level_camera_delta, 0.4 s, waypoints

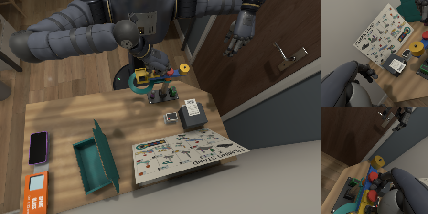R 45 518 366, -1 100 0, 100 1 9, 33, tips 15 23 124, 23 71 125, 6 70 125, -10 40 66, -21 39 59. L 338 451 464, 0 100 0, 10 0 99, 56, tips 15 -11 124, 24 -82 126, 6 -82 125, -10 -40 66, -21 -39 60. Base. Camera 784, 11 92 36, 99 -12 0

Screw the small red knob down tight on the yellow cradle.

R500500500500413500499t500500500i500500500m500500500r500500500l501500499 L500500501500500500501t500501500i500500500m500500500r500500499l500500500 B500500500
